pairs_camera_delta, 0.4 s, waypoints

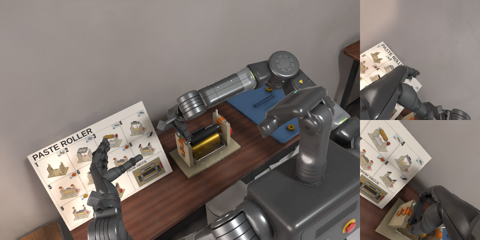R 3 35 1141, 20 65 73, -54 -55 64, 80, tips 15 -1 125, 21 95 126, 4 95 125, -12 90 121, -27 91 109. L -160 83 870, 51 -68 53, 85 31 -42, 96, tips 15 12 123, 21 -106 124, 4 -106 125, -13 -107 122, -28 -104 102. Base. Camera 1002, -11 -71 -69

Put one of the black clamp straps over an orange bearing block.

R: position x=-2 y=+4 z=+4 rotation rx=+0.2 ry=+0.1 rz=+0.4 grip=-14 thumb thumb_x=+0 thumb_y=+7 thumb_z=+1 index index_x=+0 index_y=-4 index_z=+1 middle middle_x=+0 middle_y=-3 middle_z=+0 ring ring_x=+0 ring_y=+0 ring_z=+0 little little_x=+0 little_y=+2 little_z=+0 | L: position x=+2 y=-1 z=+0 rotation rx=+0.0 ry=-0.1 rz=+0.1 | base forward=+0 left=+0 turn_left=+0.0
